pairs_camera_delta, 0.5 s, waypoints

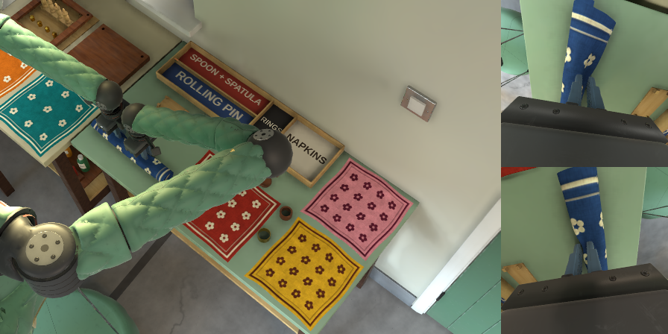R -328 -42 2023, 0 47 88, -64 67 -36, 10. L -420 -112 2059, 0 47 88, 64 -68 36, 11. Base. Camera 1809, 0 -47 -88

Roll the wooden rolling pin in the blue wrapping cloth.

R: position x=+0 y=-2 z=-4 rotation rx=+0.2 ry=+0.2 rz=+0.0 grip=+1 | L: position x=-1 y=-2 z=-4 rotation rx=+0.1 ry=+0.0 rz=+0.1 grip=+1 | base forward=+0 left=+0 turn_left=+0.0
